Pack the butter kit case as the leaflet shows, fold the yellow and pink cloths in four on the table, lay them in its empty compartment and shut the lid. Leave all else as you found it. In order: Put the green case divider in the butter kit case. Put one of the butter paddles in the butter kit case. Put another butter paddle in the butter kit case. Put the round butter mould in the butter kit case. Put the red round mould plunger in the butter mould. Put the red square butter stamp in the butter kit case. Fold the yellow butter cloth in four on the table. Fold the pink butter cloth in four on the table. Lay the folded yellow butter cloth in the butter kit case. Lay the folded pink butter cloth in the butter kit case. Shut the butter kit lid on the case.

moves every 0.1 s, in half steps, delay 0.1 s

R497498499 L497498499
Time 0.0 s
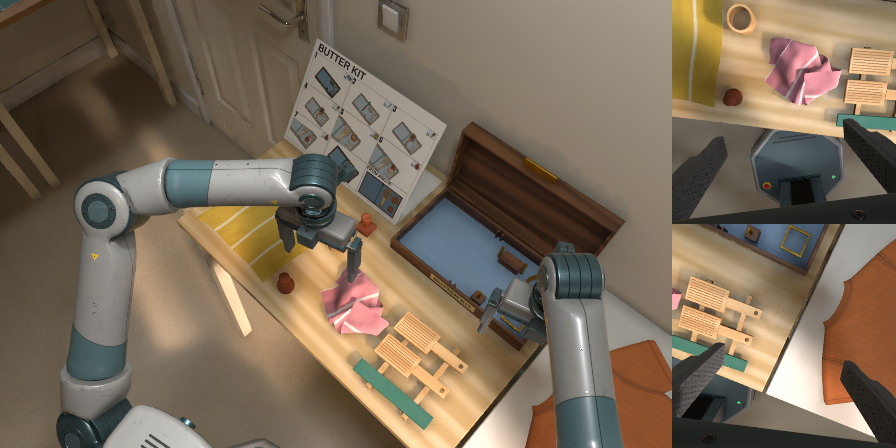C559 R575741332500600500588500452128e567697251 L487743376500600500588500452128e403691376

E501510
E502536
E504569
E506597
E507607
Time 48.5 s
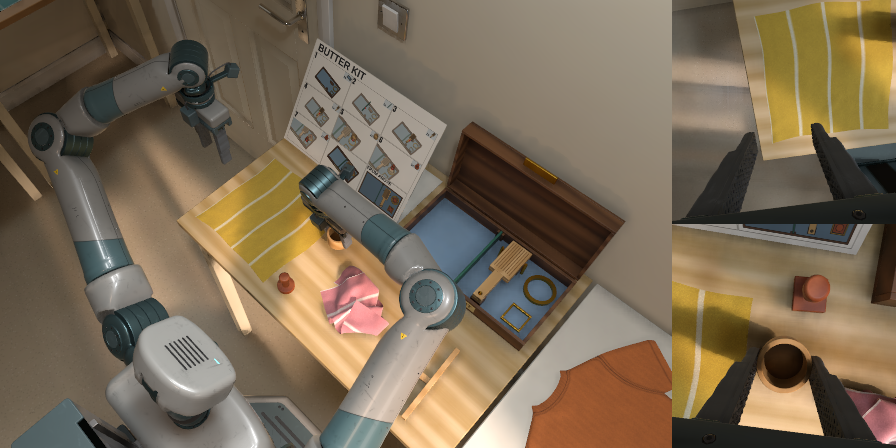C559 R495798424512598513571500430055e536724346 L425756455500600500572500430060e350725439

R593420469
R631456459
R648480453
R653494452
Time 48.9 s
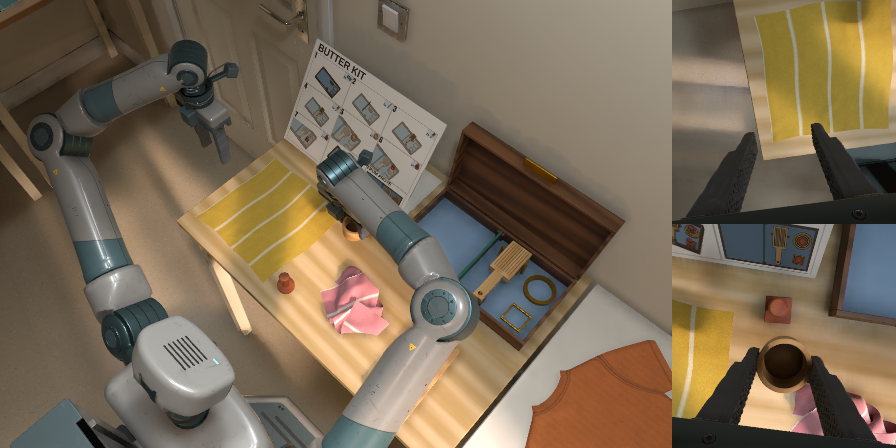C559 R510785420512598513572500430055e546721335 L425756455500600500572500430060e350725439

R651498450e572518428
R651498450e565516426
R654498450
R654498450
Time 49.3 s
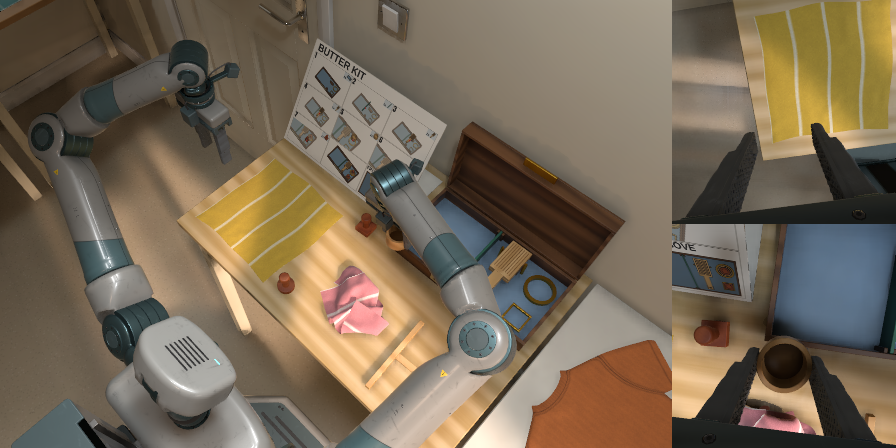C559 R536785412512599513572500430055e559724322 L425756455500600500572500430060e350725439

R654498450
R654498450
R653498452
R654498450e532522453
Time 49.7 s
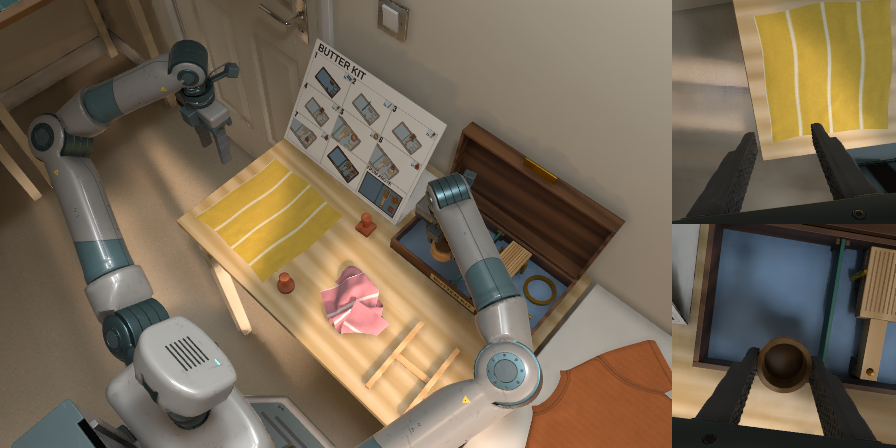C559 R562785405511599513572501430055e567729311 L425756455500600500572500430060e349725439

R654498450e527520459
R654498450e523520469
R653498452e518522479
R653502452e514524489
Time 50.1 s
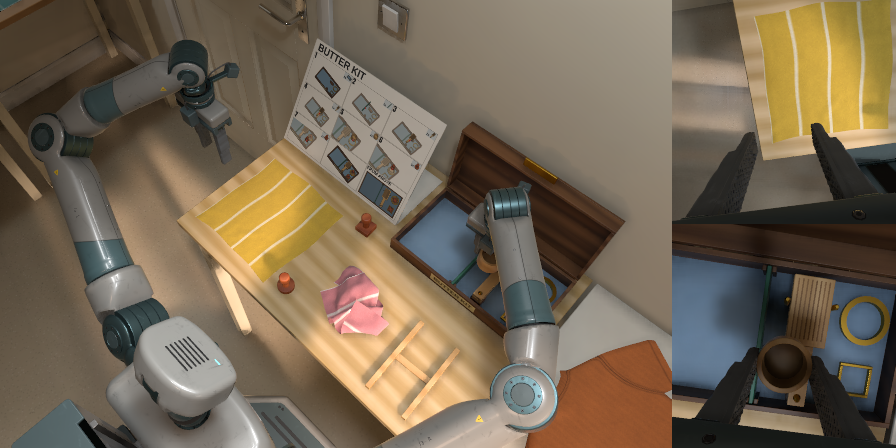C559 R588785397511599512572501430055e572732304 L425756455500600500572500430060e349725439

R647510455e511528497
R616542463e514538500
R578574473e518546499
R538584484
